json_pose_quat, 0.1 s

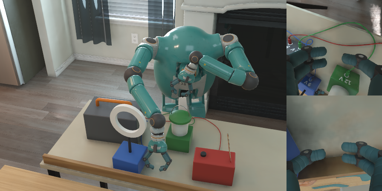R 732 -247 849, 38 -5 -92, 34 94 9, 26, tips 0 -23 130, 12 20 131, -12 20 131. L 297 -90 970, 4 -37 -93, 15 92 -36, 25, tips 0 21 130, 12 -20 130, -12 -20 131. Base. Camera 1849 -339 2019, -83 3 -56, 5 100 -3
{"right": {"position": [0.732, -0.247, 0.849], "rotation": [0.197, 0.178, 0.964, 0.010], "gripper": 0.026, "thumb": [0.000, -0.023, 0.130], "index": [0.012, 0.020, 0.131], "middle": [-0.012, 0.020, 0.131]}, "left": {"position": [0.297, -0.090, 0.970], "rotation": [0.037, 0.071, 0.979, -0.189], "gripper": 0.025, "thumb": [0.000, 0.021, 0.130], "index": [0.012, -0.020, 0.130], "middle": [-0.012, -0.020, 0.131]}, "base": [0.000, 0.000, 0.000]}

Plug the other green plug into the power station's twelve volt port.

{"right": {"position": [0.736, -0.238, 0.858], "rotation": [0.197, 0.177, 0.964, 0.010], "thumb": [0.000, -0.023, 0.129], "index": [0.012, 0.021, 0.131], "middle": [-0.012, 0.020, 0.132]}, "left": {"thumb": [0.000, 0.022, 0.130], "index": [0.012, -0.021, 0.130]}}
